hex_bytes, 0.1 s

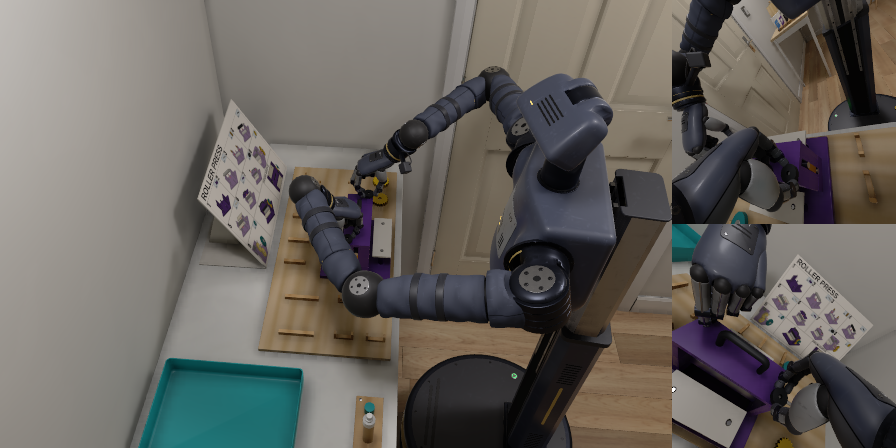R 86 1180 1215, 0 100 -1, -100 0 8, 20, tips 15 30 124, 24 63 126, 6 65 125, -10 41 57, -22 41 52. L 24 1179 1051, 0 100 1, -90 0 -43, 11, tips 17 -28 124, 15 -64 125, 6 -44 65, -10 -41 58, -21 -40 52. Base. Camera 2147, 0 73 68, 100 0 0

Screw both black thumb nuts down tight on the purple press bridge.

7FC7FC8018097F77F2C6C8007D9807803820806801820807800800800800800800800800800800800800DF98028288067FA7DA807800800800800800800800800800800800800
